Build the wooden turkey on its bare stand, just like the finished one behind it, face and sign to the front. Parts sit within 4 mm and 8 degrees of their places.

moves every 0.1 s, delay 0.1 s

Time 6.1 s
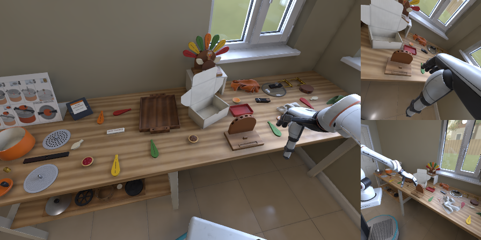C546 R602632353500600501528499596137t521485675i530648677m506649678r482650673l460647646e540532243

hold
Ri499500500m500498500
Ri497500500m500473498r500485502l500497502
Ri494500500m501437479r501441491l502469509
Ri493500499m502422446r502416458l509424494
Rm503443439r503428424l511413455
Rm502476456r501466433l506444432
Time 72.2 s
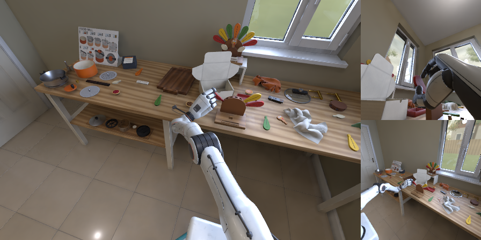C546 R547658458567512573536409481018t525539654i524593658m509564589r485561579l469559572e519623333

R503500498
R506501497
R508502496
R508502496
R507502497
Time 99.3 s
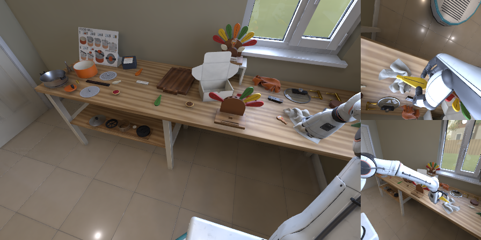C546 R663645392542542581458588477020t524537655i524593656m509564589r486560580l469560572e578546283

R472484502509512512500
R472483502509512512500
R473483501508511512500
R473483501508510512500
R475485501507510511500
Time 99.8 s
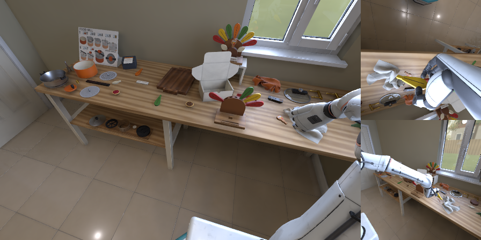C546 R648637393551540576437577502020t524537655i524593656m509564589r486560580l469560572e570540276

R479487501506508510500
R484490500505506508500
R492494499
hold
hold
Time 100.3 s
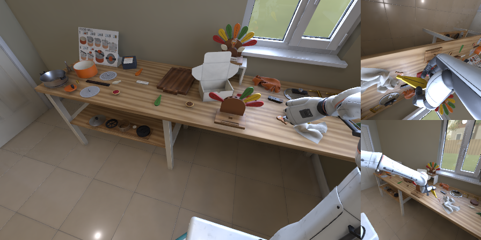C546 R640632393554541574428567516020t524537655i524593656m509564589r486560580l469560572e566538273

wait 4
R500499499
hold
hold
B501502500
B502508500
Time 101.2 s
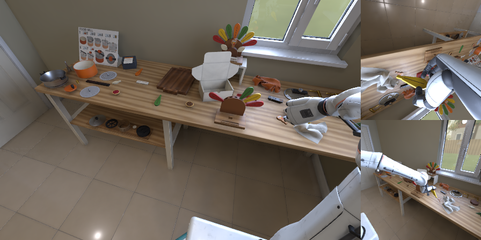C546 R640632393554541574428567515020t524537655i524593656m509564589r486560580l469560572e566538273

B504517500
B506527501
B508536501
B510543501
B511550500
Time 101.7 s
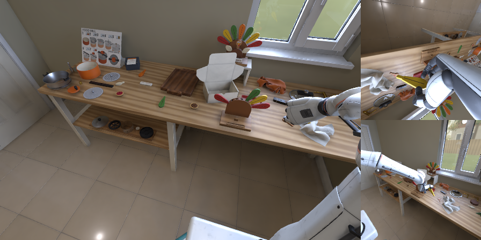C546 R640632393554541574428567515020t524537655i524593656m509564589r486560580l469560572e563538275

B513556501
B514560501
B515564501
B515566501
B515568501
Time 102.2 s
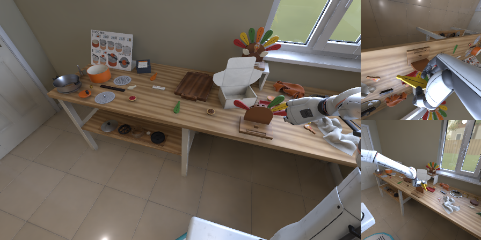C546 R640632393554541574428567515020t524537655i524593656m509564589r486560580l469560572e562538275

B515568501
B515566501
B515564502
B513559501
B512554501
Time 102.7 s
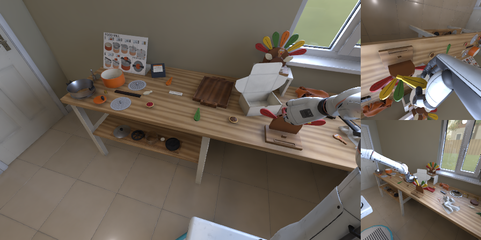C546 R640632393554541574428568515020t524537655i524593656m509564589r486560580l469560572e563538274

B511548501
Rt500515494i502486495r500501499 B510541501
B508534500
B505525500
B503516501
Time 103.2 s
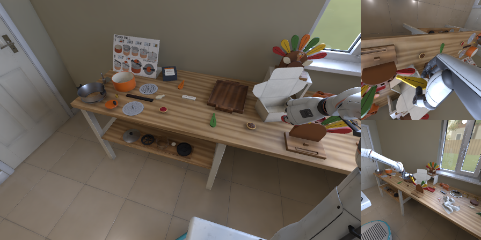C546 R640632393554541574428568516020t523537655i524593657m509564589r486561579l469560572e565538273

B502507501
hold
hold
hold
hold
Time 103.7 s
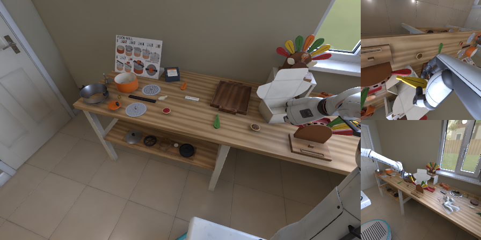C546 R640632393554541574428568515020t523537655i524593657m509564589r486561579l469560572e566538273

hold
R505503506500501499500
R511508514500501498500
R513514522500501499500
R511517523501501501500
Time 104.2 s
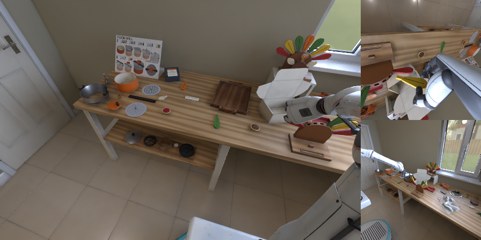C546 R644635399555540573429569516020t523537655i524593657m509564589r486561579l469560572e570541279

R510517516
R509514507
R506507501
hold
hold
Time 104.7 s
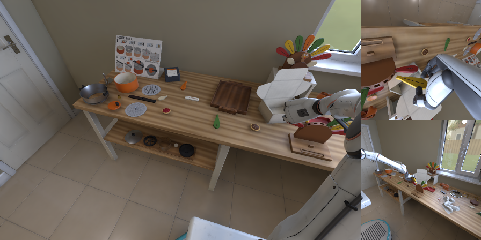C546 R648641404555540573428568517020t523537655i524593657m509564589r486561579l469560572e574545284

hold
R504505498500499502500
R508509498500499503500
R509509497
R505505498
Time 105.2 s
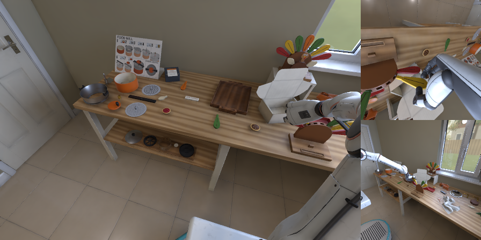C546 R651645403553542574426566516020t523537655i524593657m509564589r486561579l469560572e577547285

R503504497
R503503498
hold
hold
hold
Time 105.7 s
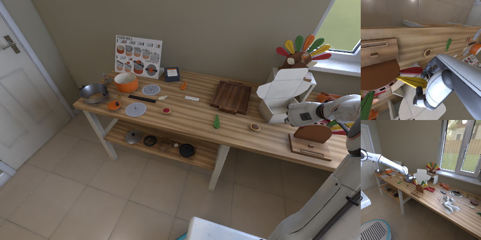C546 R652646403554541574427566516020t523538655i524593657m509564589r486561579l469560572e578548286

R502501498501501500500
R504504497501502500500
R504505497501502500500
R504505498502501499500
R504505498502501499500
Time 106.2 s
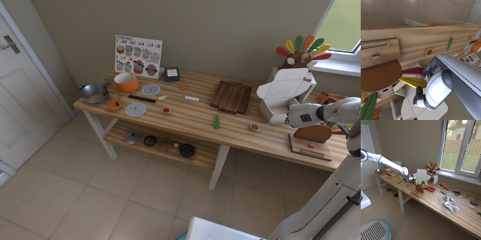C546 R654648402556540573427566519020t523538655i524593658m509564589r486561579l469560572e579548286

R503504498t501511496i502489495
R501502499501501500500t501504499i501496499
R499502499t500499500i500501500
Rt500498500
R498501499t500497500i499503500
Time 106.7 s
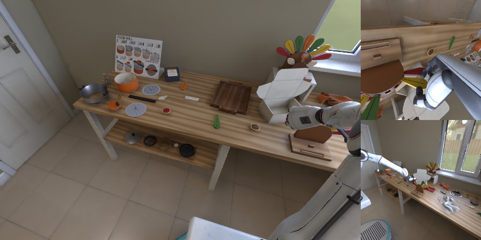C546 R655650402557539573428566521021t523537655i524593658m509564589r486561579l469560572e580549286

Rt500497500
Rt500497500i499506500m500499503r500499502l500499502
Rt501499500i500504499m500498509r500498506l501497504
Rt501500500i500502499m500497510r500498505l501497508
R499498498m500498511r500498509l500499505
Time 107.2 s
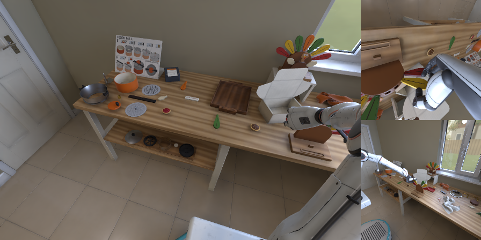C546 R655651402557539573428566521026t523534655i524599657m509562596r486559584l469557577e580549286

R495497492m500500508r500499506l500499503
R491495485r500500505l501500502
R485494483499498499500m500501503r500500503l501500502
R481495484497496497500r500500503l501500502
R478500489494491495500l500500502
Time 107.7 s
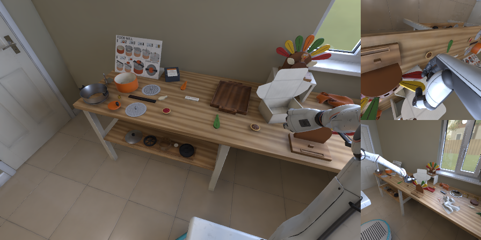C546 R649649396555539574429568518025t523534655i524599657m509562605r486558592l469556581e575544281

R476504494491488493500t500498500i500502500r500500502l500500502
R475507497490486492500t499497502i499504502l500500502
R476506499490486492500
R476506501490486492500l501499501
R476506502490485491500l501499501
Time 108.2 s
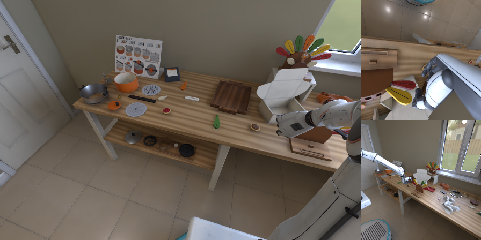C546 R635652394542544579439578489030t523531657i523602659m509562605r486558594l469556584e570542281

R477506503491485491500
R477506504491486492500
R477506505491486492500
R478506506491485491500
R478506506492485491500
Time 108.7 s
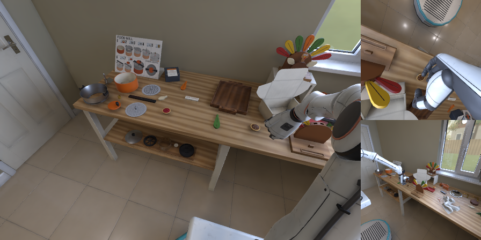C546 R622657397527552581460583460030t522531657i523603659m509562605r486557594l470555585e567543285

R477506507492486491500
R477505507492486491500
R477505508492486491500
R478505508492486491500
R477506507492486490500
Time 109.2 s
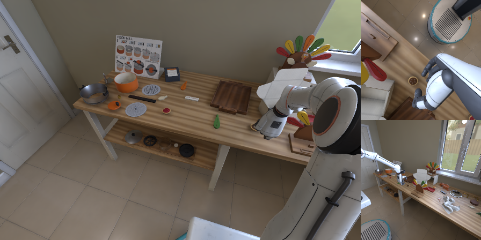C546 R609661401515560578489580441030t522531657i523603659m509562605r486557594l470555585e562544290

R477506507493486490500
R477506508493485490500
R478506509493486490500
R477507509493486490500
R476507508493486490500
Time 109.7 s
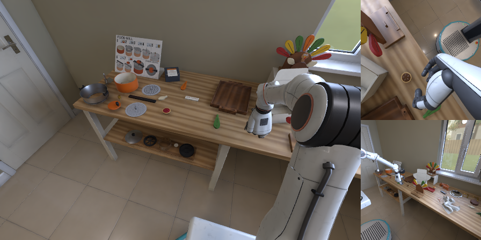C546 R597665406507569572521570432030t522531657i523603659m509562605r486557594l470555585e557547296

R476506508493486489500
R476507508493486489500
R476507508493486489500
R476507508494487489500
R476506508494487489500
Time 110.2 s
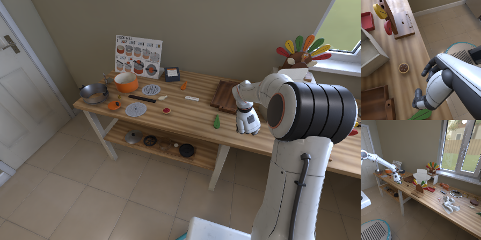C546 R583669410504577564552553433030t522531657i523603659m509562605r486557594l470555585e550550302

R476508508494486489500
R476508508494486489500
R475508507494486488500
R474507507495486488500
R474508507495487488500
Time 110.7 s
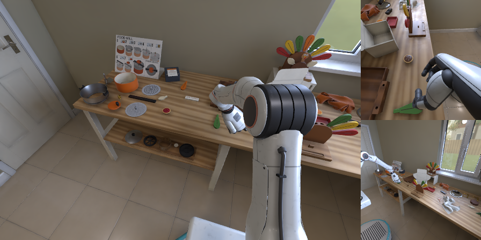C546 R570674414505583555578531446030t522531657i523603659m509562605r486557594l470555585e541555308

R475508507495487488500
R475508507495486488500
R475508506496486488500
R475508505496487488500
R477508505496488489500
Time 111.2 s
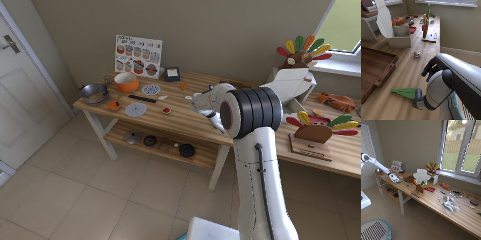C546 R556679418512586549594506466030t522531657i523603659m509562605r486557594l470555585e532561313

R481506505498490491500
R486504503499492493500
R492502500499496496500
hold
hold
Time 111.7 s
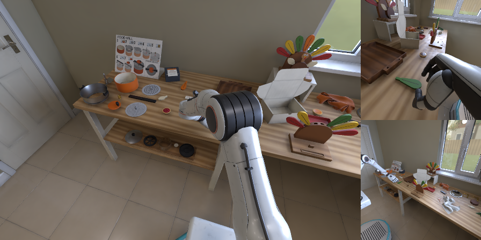C546 R550682419516587547597495477030t522531657i523603659m509562605r486557594l470555585e527565315

R501499499
hold
hold
R501499499
R502499499
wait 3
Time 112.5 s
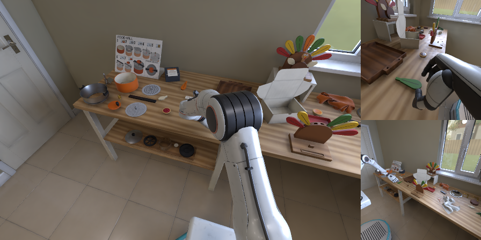C546 R550682420516587548597495477030t522531657i523603659m509562605r486557594l470555585e527565315

R506507504
R511515510
R512519511
R509516509
R505513504
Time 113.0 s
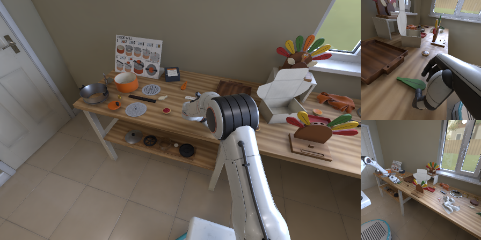C546 R554689424516587547597495477030t522531657i523603659m509562605r486557594l470555585e528571320

R502511500
R500508499
R500506499
R500503499
Ri500500499
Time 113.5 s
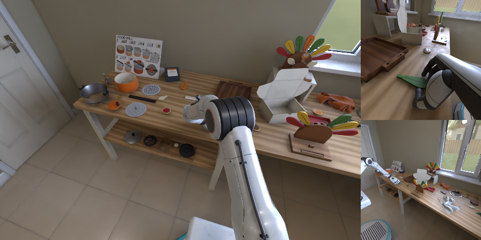C546 R554693425515586548597495477029t523532656i523603659m509562605r486557594l470555585e528574322

Rt500499501
Rt500498501
Rt500501499i500497498
R502499499t501504499i501495499
R502496499500501499500i501495499
Ri500495500
Rt500504500i500495500
Rt500504500i500495500
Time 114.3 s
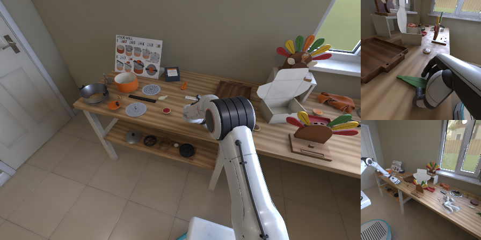C546 R555693425516586548597495477021t524536655i524595657m509562605r486557594l470555585e528573322

Rt500504500i500495500
Rt500498500i500499500
R501499498t500503498i501495498m500500499r500500498l500500499
Rt501509496i502490495m500499495r500500496l501500496
Rt501513495i502487494r500500496
Rm500500495r500500496l501501496
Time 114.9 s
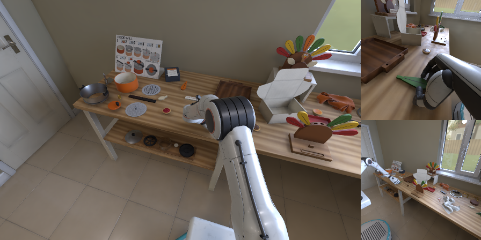C546 R555693424516586548597495476019t524537655i524593657m509561601r486557590l470555581e528573321

Rt501515495i502486494m500500495r500500496l501501496
R501497499r500500496
R501490499m500500496r500501496l500501497
R501483499500501501500m500500496r499501496l500501497
R504480497501503503500
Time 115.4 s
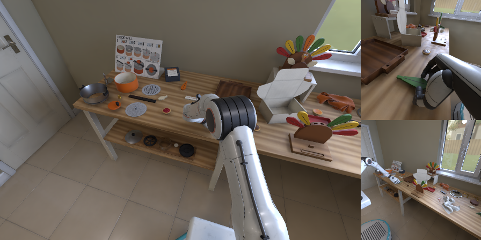C546 R555689424516586548597495476019t524538655i524593657m509562595r486558585l470557576e528571320

R510480494502505505500m500500496r499501496l500501497
R517484489504509508500
R521487486505512510500m500501497l500501498
R523489485506514511500m500502498r500502498l500501498
R524489484506514511500
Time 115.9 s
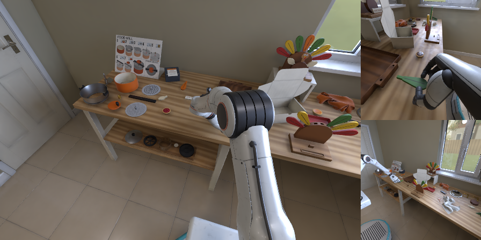C546 R563681419512585552591512459019t524538655i524593657m509563590r486559581l469559573e535563315

R523489483505514511500
R523489484505514511500
R523489484506515511500
R523489485506515511500
R523488485506515510500
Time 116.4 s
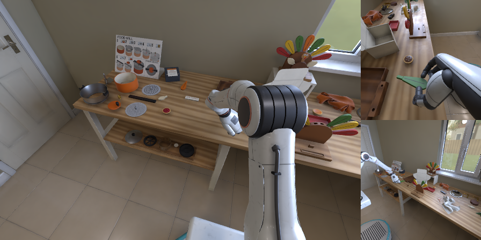C546 R575676412510580559572535440020t524538655i524593657m509564589r486560580l469559572e543555308

R523488484505515510500
R523488485506514510500
R524488485506514510500
R524488485506515509500
R524487486506516509500
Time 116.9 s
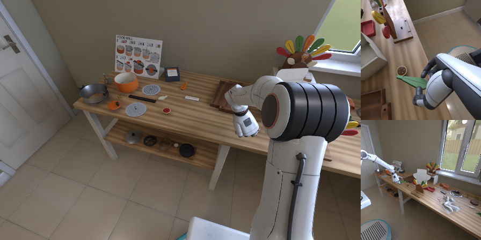C546 R588669404513575565544554429020t524538655i524593657m509564589r486560580l469559572e550548300

R524487487506515509500
R524487487505515509500
R525486487505515510500
R524485487506515510500
R525484488507515509500
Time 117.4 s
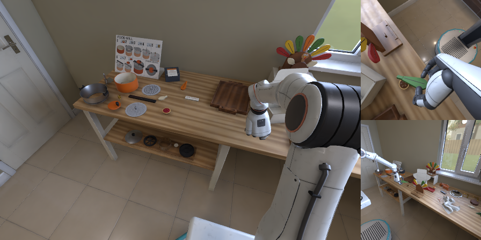C546 R602662398519570568512567427020t524538655i524593657m509564589r486560580l469559572e556544292

R525485489506515509500
R526485490506515509500
R527484490506515509500
R528482491507515509500
R528482492507515509500
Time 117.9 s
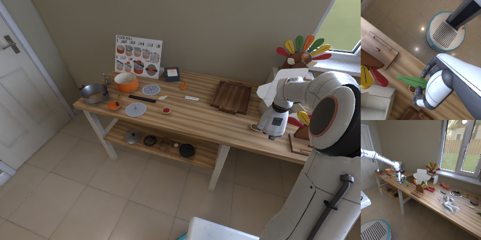C546 R617653393528566570479575437020t524538655i524593657m509564589r486560580l469559572e562542286

R528482493507514510500
R529481493508514510500
R529481494509514510500
R528481495509513509500
R528482496509513510500
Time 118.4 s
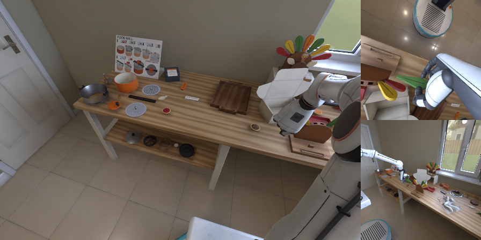C546 R632644390534562571451576458020t524538655i524593657m509564589r486560580l469559572e568542282

R527482497509513510500
R527483498509512510500
R526483499510512511500
R525484500510512511500
R524485502511511511500
